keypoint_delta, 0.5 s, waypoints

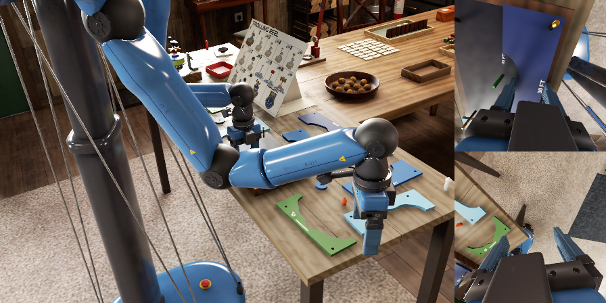R 233 652 670, 0 100 0, -6 0 -100, 94. L -5 781 1157, 0 100 0, -90 0 -43, 56. Base. Camera 830, -4 54 84, 100 8 0

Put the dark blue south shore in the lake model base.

R500500500 L500504500488499493515499506 B500500500
